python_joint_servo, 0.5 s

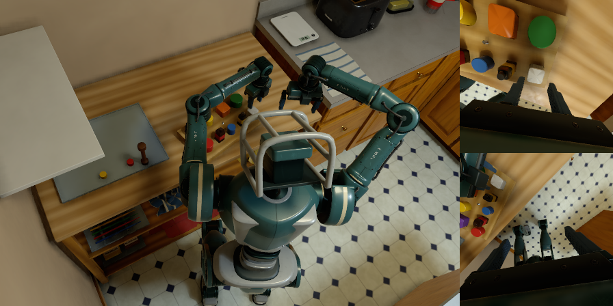R joints 149 29 -121 101 -42 86 -124, 386 -122 292, 1 0 -100, 0 -100 0, 110. L joints 93 4 -84 59 90 -97 98, 548 0 118, 0 -1 -100, 69 -72 1, 48. Torso joints 335. Base. Camera -432 224 1299, 52 -8 -85, 0 -100 10
right.servo_j([2.594, 0.502, -2.120, 1.759, -0.729, 1.507, -2.169])
right.gripper.move(0.110)
left.servo_j([1.628, 0.073, -1.467, 1.025, 1.569, -1.686, 1.718])
left.gripper.move(0.048)
torso.move(0.335)
base.move(0.000, 0.000, 0.000)

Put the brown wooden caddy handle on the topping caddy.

right.servo_j([2.595, 0.504, -2.120, 1.760, -0.729, 1.507, -2.169])
left.servo_j([1.628, 0.073, -1.467, 1.025, 1.569, -1.686, 1.719])
base.move(0.023, -0.051, 0.069)
